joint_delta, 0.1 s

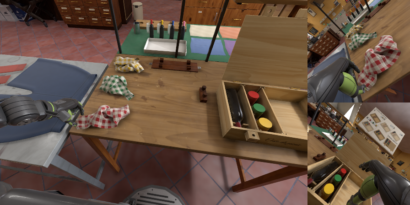R joints -29 63 57 124 76 -62 5, 403 -442 228, 41 4 -91, 90 11 41, 96, tips 15 -12 123, 21 106 124, 4 106 125, -13 107 122, -28 104 102. L joints 51 98 -73 131 48 -41 51, 365 376 46, 2 0 -100, -100 4 -2, 25, tips 15 -19 125, 16 -74 126, 6 -44 74, -10 -41 65, -22 -39 60. Torso joints 365. Base. Head 8 50. Camera 96 11 529, 64 9 -77, 14 -99 0

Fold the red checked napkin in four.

Rt500500500i500500500r500500500 L501495497503477484537499t500500500i500500500m500501499r500500500l500500500 B500500500 E500500
